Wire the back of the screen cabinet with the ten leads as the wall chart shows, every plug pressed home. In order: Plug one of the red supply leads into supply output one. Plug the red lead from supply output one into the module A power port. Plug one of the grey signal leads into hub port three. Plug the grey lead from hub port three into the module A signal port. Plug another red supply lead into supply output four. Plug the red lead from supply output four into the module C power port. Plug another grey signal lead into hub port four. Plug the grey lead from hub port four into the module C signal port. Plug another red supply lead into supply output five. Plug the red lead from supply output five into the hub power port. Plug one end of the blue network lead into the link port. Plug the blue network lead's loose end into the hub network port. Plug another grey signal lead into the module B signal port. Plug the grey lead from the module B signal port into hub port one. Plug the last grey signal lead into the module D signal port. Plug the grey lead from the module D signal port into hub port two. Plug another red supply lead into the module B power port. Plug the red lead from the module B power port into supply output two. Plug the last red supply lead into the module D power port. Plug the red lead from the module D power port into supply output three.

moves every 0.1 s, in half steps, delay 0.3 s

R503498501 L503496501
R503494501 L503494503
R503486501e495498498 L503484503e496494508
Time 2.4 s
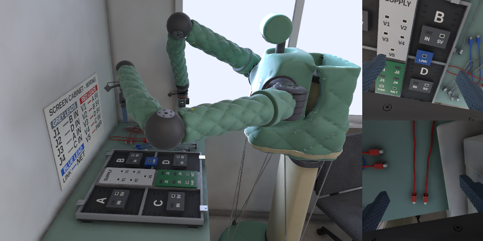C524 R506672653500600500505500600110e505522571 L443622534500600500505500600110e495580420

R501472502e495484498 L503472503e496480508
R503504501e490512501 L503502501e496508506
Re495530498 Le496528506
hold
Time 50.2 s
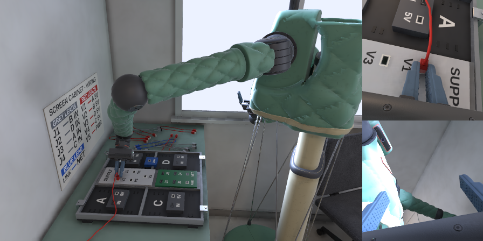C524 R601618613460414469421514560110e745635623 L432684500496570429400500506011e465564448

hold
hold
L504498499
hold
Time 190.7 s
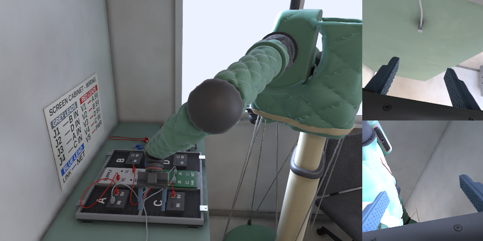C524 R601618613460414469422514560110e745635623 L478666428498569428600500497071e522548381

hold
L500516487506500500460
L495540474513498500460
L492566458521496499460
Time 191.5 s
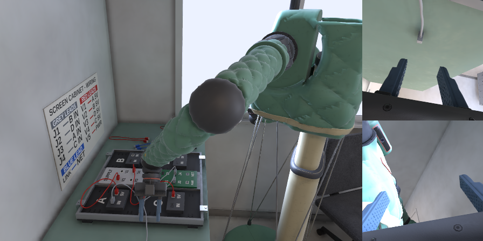C524 R601618613460414468421514560110e745635623 L477676422500576435600499499037e523548381

L499540484
L502534493503500501500
L502530495
L501518497
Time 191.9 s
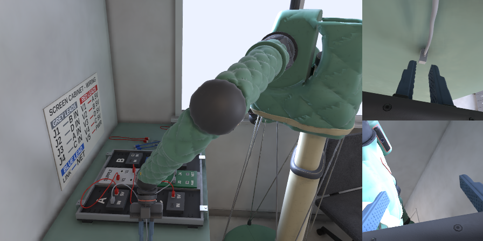C524 R601617613460414468422514560110e745635623 L474689414500583445600500500021e523548380

L502504499
hold
hold
hold
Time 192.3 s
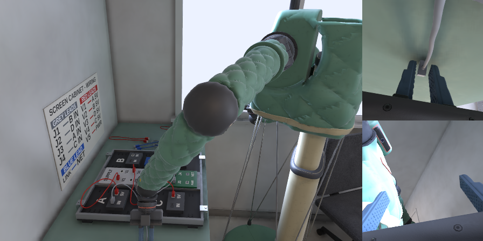C524 R601618613460414468421514560110e745635623 L474696413500584446600500500021e520550382

hold
L503496501500500500479
hold
hold
hold
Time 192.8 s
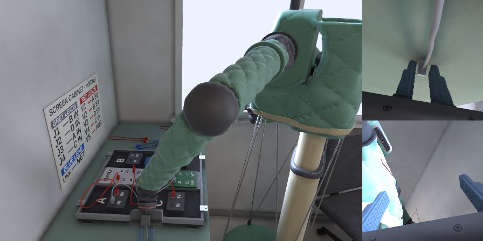C524 R601618613460414468421514560110e745635623 L474696413500584446600500500021e520550382

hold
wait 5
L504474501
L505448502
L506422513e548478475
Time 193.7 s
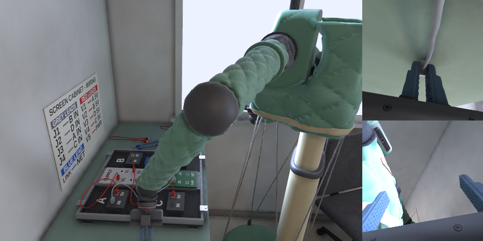C524 R601618613460414468421514560110e745635623 L474696413500584446600500500011e520550382

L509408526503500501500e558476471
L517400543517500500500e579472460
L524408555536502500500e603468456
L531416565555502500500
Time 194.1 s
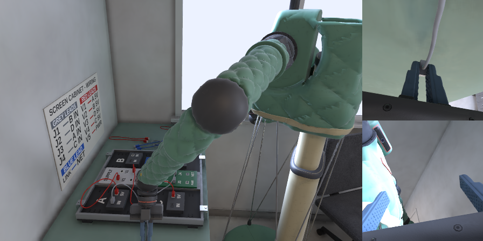C524 R601618613460414468421514560110e745635623 L475687414500584446600500500012e526546379

L538426572570504499500
L540434577575504497500e632478465
L538444580576504499500e617494476
L541460587578504498500e600504482
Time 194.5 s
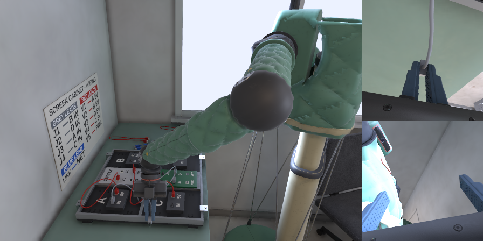C524 R601618613460414468421514560110e745635623 L479669424499594465600500499011e546540370

L544480590577504496500e576518488
L541500587575502497500e554536492
L538520580569502497500e537550496
Re500506500 L529536560551502499500e516554499
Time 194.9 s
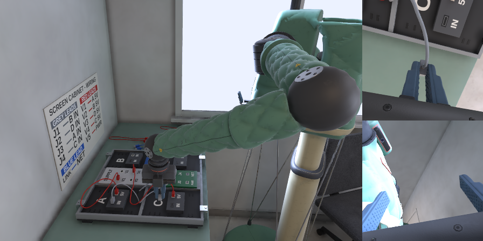C524 R602618613460414468421514560110e745635623 L487658440501599516600500496011e570538365

L520548540529500498500
L510556524515500499500
L505566513e448516508
L502562506e437494507
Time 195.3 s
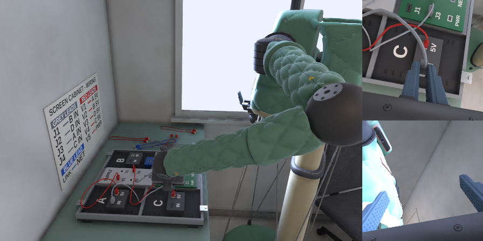C524 R602618613460414468421514560110e745636623 L495662455503582557600500494011e578546364

L501550502e436488510
L502532499e460492506
hold
hold
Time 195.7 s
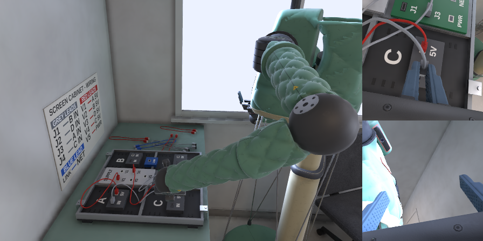C524 R602617613460414468421514560110e745634623 L496674458503578563600500494011e569549365

hold
L503498501
L501500502498500501500
L501510504483500500500e480492503
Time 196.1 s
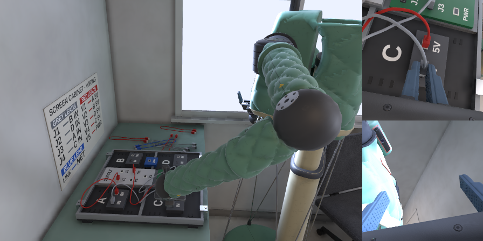C524 R601617613460414468421514560110e745636624 L496678458503578563600500494011e564548366

L499520504468500500500e447482512
L498520505473500501500e443476512
L499514504e457486511
L501508508e474494505
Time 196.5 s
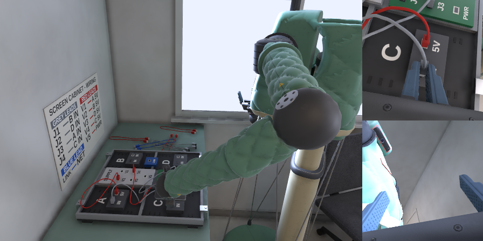C524 R602617613460414468421514560110e745636624 L496679458503580560600500494011e562547366

L503502509504500501500e484498503
L503504509515500499500e488500502
L504504505523500498500e498508501
L503506501525500498500e504518501
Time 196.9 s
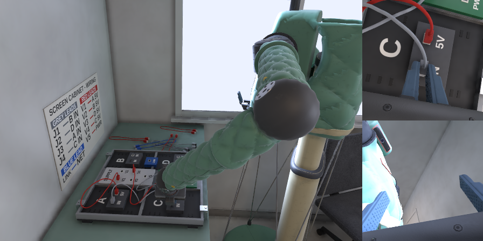C524 R601618613460414469421514560110e745636624 L496683459503587549600499495011e554544368

L501508497521500499500e508518497
L501508496511500500500e498510501
L501510496502500499500e485504505
L502508499e484494503
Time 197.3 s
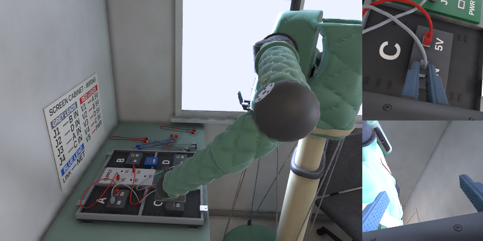C524 R602617613460414468421514560110e745636624 L496683459503579561600500495011e554545368

L503510503496500499500
L501510504
L501512504
hold
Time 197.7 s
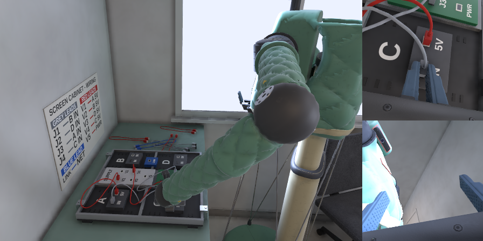C524 R602617613460414469422514560110e745636623 L496684458504575566600500494011e554546368

L503510501
L503506501
L503502501
hold
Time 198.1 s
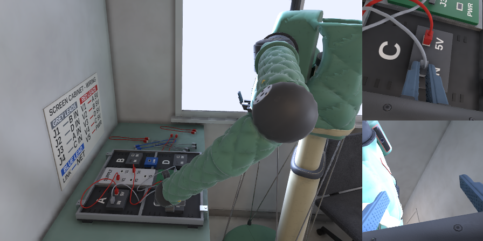C524 R602617613460414468421514560110e745636623 L496684458504576565600500494011e553546368

hold
hold
L501502504498500501510
hold
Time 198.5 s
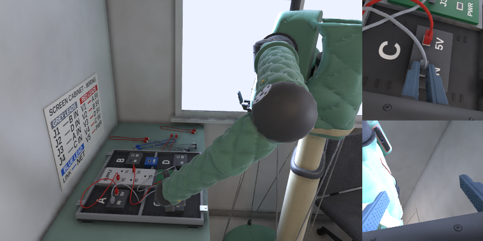C524 R601618613460414468421514560110e745636623 L496684458504576565600500494011e553546368

hold
hold
hold
hold
hold
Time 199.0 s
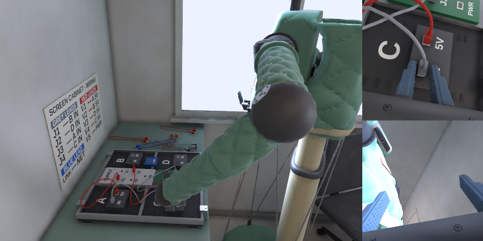C524 R602617613460414468421514560110e745636624 L496684458504576564600500495021e552546369

L502480487
L500462470
L500446458
L500440458
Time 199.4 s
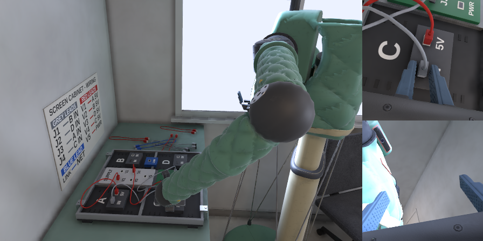C524 R601617613460414468421514560110e745636624 L496685459504577564600500494021e552545369

L499434456
L498430463498502501500
L497422480499510504500
L495422510500520513500
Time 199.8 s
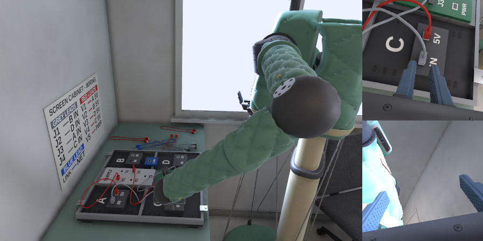C524 R601617613460414468421514560110e745636624 L495677452504577564600500495021e563541366

L496442563502538523500
L495466608501552534500
L494478634502558537500
L492480636505558539500
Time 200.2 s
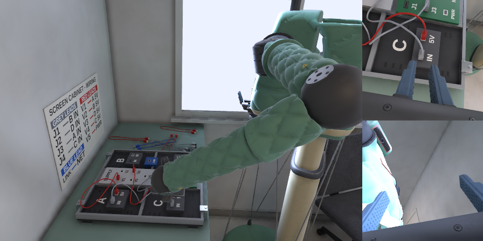C524 R602617613460414468421514560110e745636624 L495660447505577563599504488021e574536365

L493478638507560540500e413532518
L495478637508562542500e406534522
L495480633508560542500
L497482637509560544500
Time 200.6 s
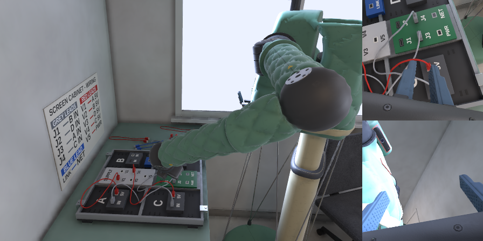C524 R602617613460414468421514560110e745636624 L494655470510578562583527452021e562539366

L496488635511560543500
L497490637511560543512
L496494635512560540500
L497498632512558540500
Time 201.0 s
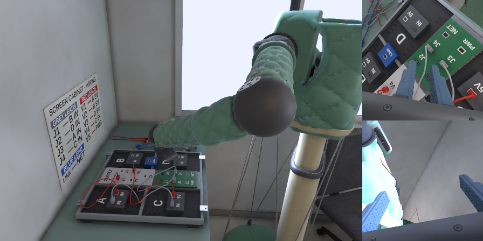C524 R601617613460414468421514560110e745636624 L492651498513578561545550426021e541544372

L497502632513558542500
L498506634513556542500e374524599
L497512630514554540500e380520605
L495516633514554542500e384522617
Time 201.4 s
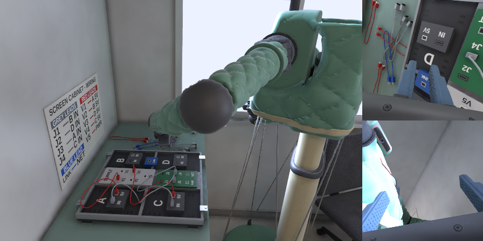C524 R601618613460414469421515560110e745636623 L491651525517578561494562422021e515550386

L499522630513552542500e396526621
L497524630513552542500
L496528628514550540500
L495532627514548540500
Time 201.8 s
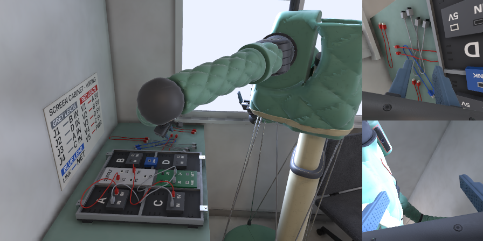C524 R601618613460414469421515560110e745636623 L489653549518577561452561437033e489555407

L495534627514546542500e432528634
L496534628515546543500
L493532627514544542500
L493534627514542542500
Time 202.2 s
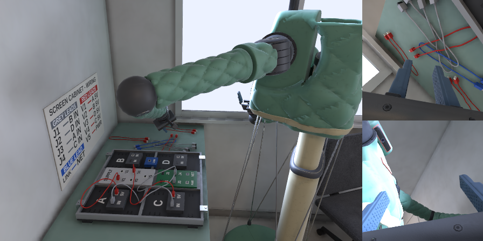C524 R601618613460414469421515560110e745635623 L488660579519577561415544471033e471561434

L495534618516538539500e461500645
L496536599514534535500e465474643
L496538561508520523500e478478607
L500544523e491500560
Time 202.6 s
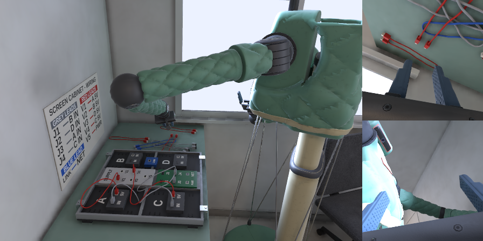C524 R601618613460414469421515560110e746635623 L486667606517575564402517505033e460566462

L500528500501500502500e498506530
L501508496e499502515
Le499496509
hold
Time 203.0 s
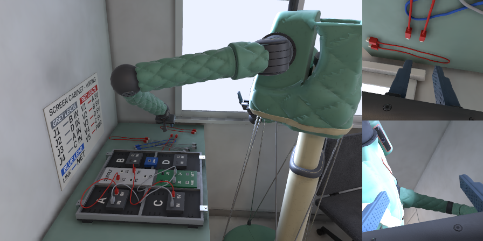C524 R601618614460414469421515560110e746635623 L486676621515574566402500521033e456564483

L503502501500500500488
L508518510498502501500
L512534523496502499500e495502559
L518550532496502499500e496508580
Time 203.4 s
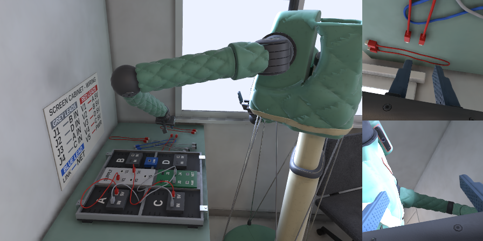C524 R602617613460414469421514560110e746635623 L486677620515574566402500522033e455564484

L516558535494502502500e499510587
L515552524e502516567
L510540516498502501500e504522543
L506536504e506528523
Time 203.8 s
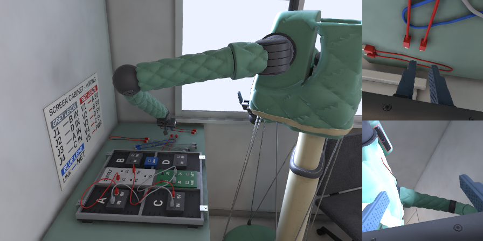C524 R601618614460414469422514560110e746635623 L487684625516575564403501523021e455566493

L503530503e505524521
L503516501
L502506499
hold
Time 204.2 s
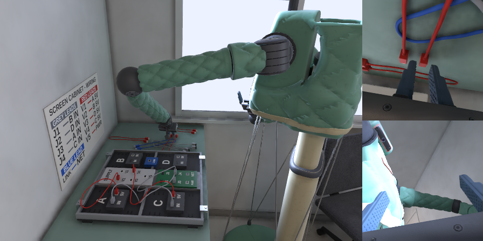C524 R601618614460414469421515560110e746635623 L489693629516576562403501524021e456571501

hold
hold
hold
L501496496
hold
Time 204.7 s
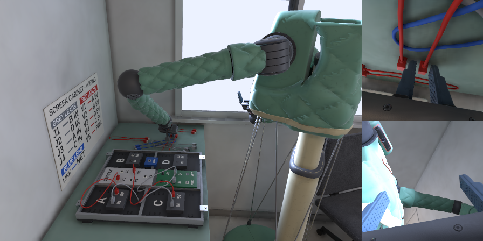C524 R602618614460414469421514560110e746635623 L489697629516576562403501524021e456573502

L501498496
hold
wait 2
L502496499500500500479
hold
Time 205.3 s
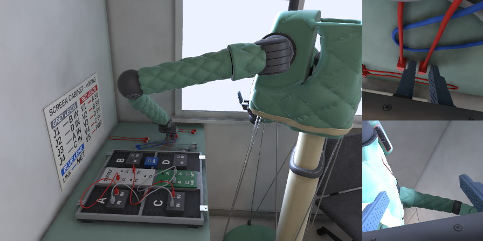C524 R601618614460414469421514560110e746635623 L489697629516576562403501524021e456573502

hold
hold
hold
hold
hold
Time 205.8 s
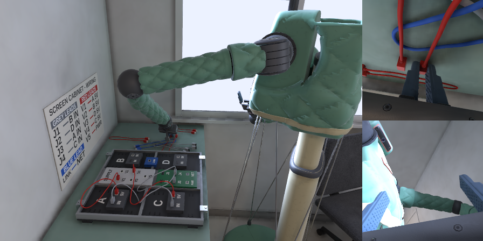C524 R601618614460414469421514560110e746635623 L489697629516577562403501524011e456573502

hold
L503476497
L503452497
L501432497
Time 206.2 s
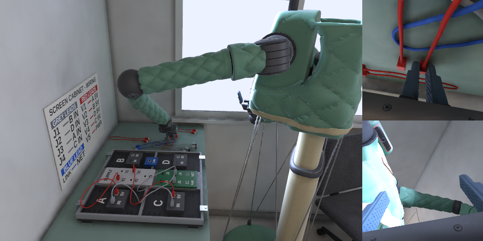C524 R601618614460414469421514560110e746635623 L489697629516577562403501524011e456573502

L501424497500498500500
L500410494496494501500e491436486
L498398488494488502500
L497388486492486503500
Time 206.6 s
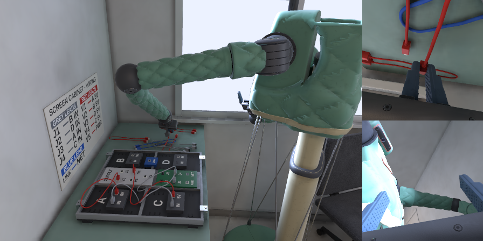C524 R601618614460414469421514560110e746635623 L489689629516576563403500524011e455567501

L497386486492486501500
L496386489492486501500e497418484
L496386489492484501500
L498388488492484501500
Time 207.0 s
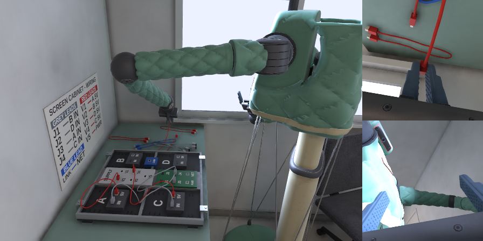C524 R602618614460414469421514560110e746635623 L488667627509579560401500516011e454555494

L497384491494484500500
L499388492494486500500
L499392492492486501500
L497390492492486501500
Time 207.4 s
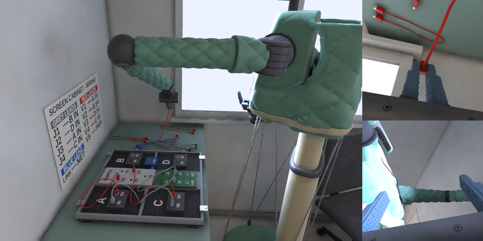C524 R601618614460414469421514560110e746635623 L487643625503582557400500504011e454538489

L498394494491486499500
L501394496493486498500
L501396496493486498500
L499394496494486500500
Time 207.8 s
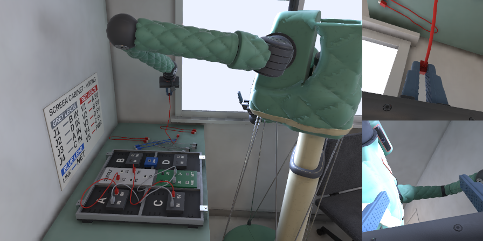C524 R601618614460414469421514560110e746635623 L486621623497585552400500494011e456521486

L501394496492486501500
L501392496491486499500e522430497
L501396491493486498500e523436494
L502414474496490499500e522452473
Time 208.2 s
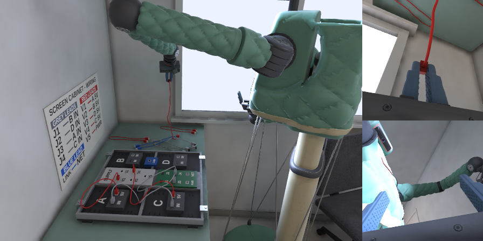C524 R601618614460414469421514560110e746635623 L486600623492588548401500484011e459507484

L503434454496494499500e520470453
L503454435497496499500e518486437
L504466427
L505472428
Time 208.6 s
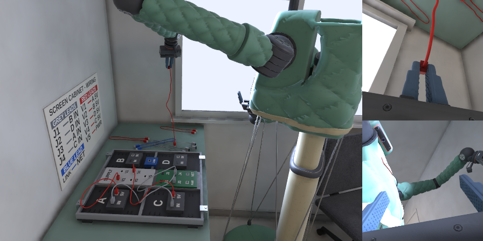C524 R602618614460414469421514560110e746635623 L486583621489590543403500476011e464494481

L504468433
L505464441
L505458447e522498442
L504454452e523496445
